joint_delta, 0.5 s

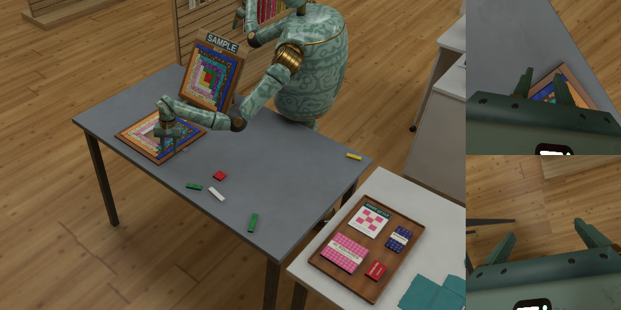R joints 60 -5 55 100 96 130 91, 492 -516 154, 33 -19 -93, -43 -90 3, 110. L joints 38 41 4 73 78 -140 -39, 471 567 76, -3 16 -99, 97 26 1, 38. Torso joints 333. Base. Camera -217 1814 1313, 23 -71 -67, -95 -31 0

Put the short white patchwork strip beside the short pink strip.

R499500500499501499502500 L230608763554705520613500 B500500500
